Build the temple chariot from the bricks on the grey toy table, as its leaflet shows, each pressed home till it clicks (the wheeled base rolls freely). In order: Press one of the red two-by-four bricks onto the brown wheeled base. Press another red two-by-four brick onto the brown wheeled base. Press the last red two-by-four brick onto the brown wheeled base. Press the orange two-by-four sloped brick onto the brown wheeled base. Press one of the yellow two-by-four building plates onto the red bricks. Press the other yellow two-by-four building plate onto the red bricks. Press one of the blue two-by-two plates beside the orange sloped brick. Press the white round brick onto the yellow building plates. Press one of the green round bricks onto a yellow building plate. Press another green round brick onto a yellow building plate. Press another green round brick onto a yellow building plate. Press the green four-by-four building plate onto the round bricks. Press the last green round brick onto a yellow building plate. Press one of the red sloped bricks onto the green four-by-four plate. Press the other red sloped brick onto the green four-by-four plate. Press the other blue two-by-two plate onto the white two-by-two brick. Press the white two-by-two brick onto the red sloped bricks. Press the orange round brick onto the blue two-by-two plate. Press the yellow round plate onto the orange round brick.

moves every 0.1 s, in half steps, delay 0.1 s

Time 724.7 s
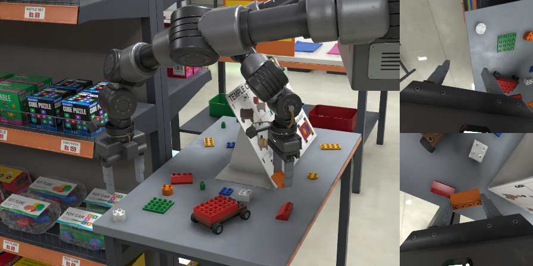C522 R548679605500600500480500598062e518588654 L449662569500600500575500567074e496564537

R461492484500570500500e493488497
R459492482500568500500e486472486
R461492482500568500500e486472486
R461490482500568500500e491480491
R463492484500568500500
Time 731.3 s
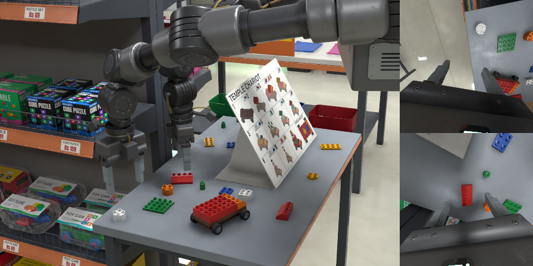C522 R482681644501600500519499402083e522580677 L449662569500600500575500567074e496564537

R508504612500520500500
R514502611500512500500
R520502610500506500500
R528502611
R537498607e542484560
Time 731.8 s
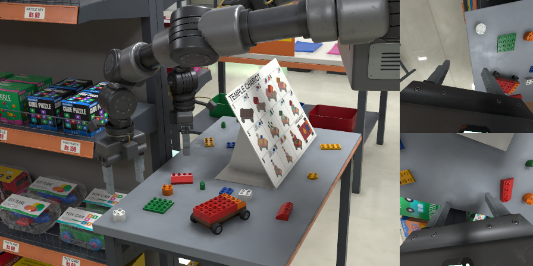C522 R484682672500600499505499400083e530579692 L449662569500600500575500567074e496564537

R543496605e544480560
R547496602
R550498599
R546502586
R538510571
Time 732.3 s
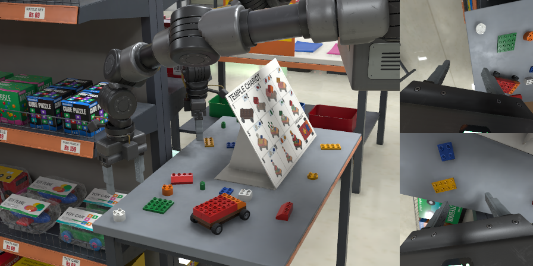C522 R494682698500600499505499400083e542575707 L449662569500600500575500567074e496564537

R526518550
R518522534
R508516515
hold
hold
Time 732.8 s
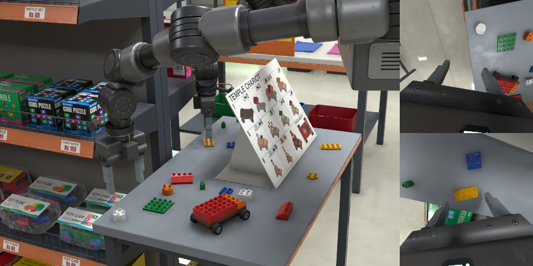C522 R501686710500600499505499400083e548577711 L449662569500600500575500567074e496564537

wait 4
R498498498
hold
hold
hold
R500524500
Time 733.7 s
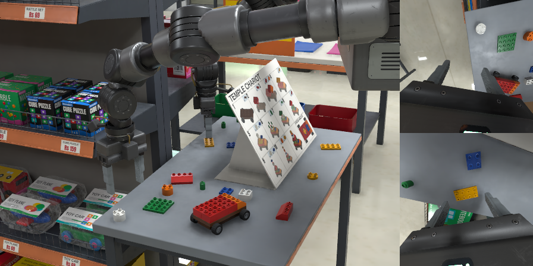C522 R500685710500600500504500400083e548576711 L449662569500600500575500567074e496564537

R500548500
R502552498
R500536500502500500460
R500522500502500500460
R500512498500500500460
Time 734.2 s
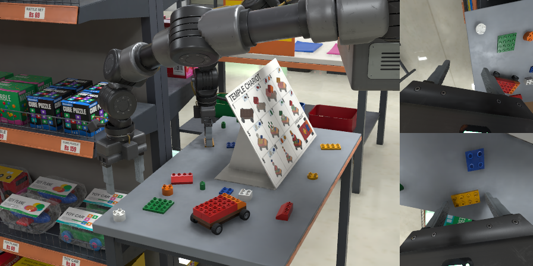C522 R500694710500600500504500400083e546583706 L449662569500600500575500567074e496564537

R500504500500500502460
R500500502500500502460
R500500502500500500490
R500500500500500500490
R500500498500500500490
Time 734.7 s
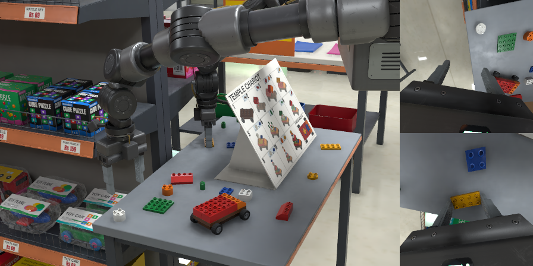C522 R500696710500600500504500400063e546584705 L449662569500600500575500567074e496564537

hold
hold
hold
R500472500
R499446494e506456527
R485436468500496500500
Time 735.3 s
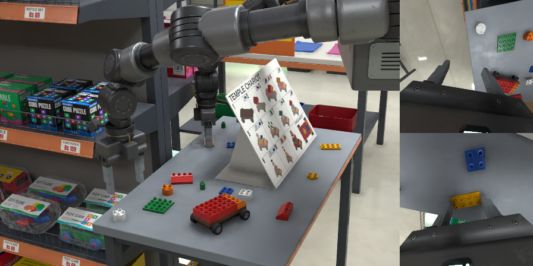C522 R500694710500600500505500400063e546583706 L449662569500600500575500567074e496564537

R473446433500490498500
R461460405500486498500
R455472394500484500500
R454484392500484500500
R456488392500484500500e444498444
